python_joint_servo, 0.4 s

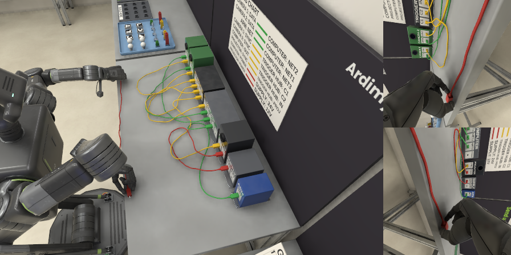R joints 128 0 -121 138 77 -101 108, 332 -130 893, 10 -70 -71, 99 14 0, 10, tips 15 29 125, 15 65 126, 6 43 74, -10 40 66, -21 39 59. L joints 136 118 -127 135 28 -75 5, 336 554 893, 2 70 -71, -100 4 1, 10, tips 15 -29 124, 15 -65 126, 6 -43 74, -10 -40 66, -21 -39 60. Torso joints 212. Base. Camera 473 -581 1777, 15 61 -78, 97 -23 0
right.servo_j([2.238, 0.008, -2.117, 2.404, 1.349, -1.764, 1.890])
right.gripper.move(0.010)
right.move_thumb(0.015, 0.029, 0.125)
right.move_index(0.015, 0.065, 0.126)
right.move_middle(0.006, 0.043, 0.074)
right.move_ring(-0.010, 0.040, 0.066)
right.move_little(-0.021, 0.039, 0.059)
left.servo_j([2.376, 2.059, -2.212, 2.355, 0.487, -1.309, 0.089])
left.gripper.move(0.010)
left.move_thumb(0.015, -0.029, 0.124)
left.move_index(0.015, -0.065, 0.126)
left.move_middle(0.006, -0.043, 0.074)
left.move_ring(-0.010, -0.040, 0.066)
left.move_little(-0.021, -0.039, 0.060)
torso.move(0.212)
base.move(0.000, 0.000, 0.000)

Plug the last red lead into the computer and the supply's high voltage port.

right.gripper.move(0.000)
right.move_thumb(0.015, 0.031, 0.125)
right.move_index(0.016, 0.053, 0.125)
right.move_middle(0.006, 0.044, 0.073)
right.move_ring(-0.010, 0.041, 0.065)
left.gripper.move(0.003)
left.move_thumb(0.014, -0.032, 0.124)
left.move_index(0.015, -0.060, 0.125)
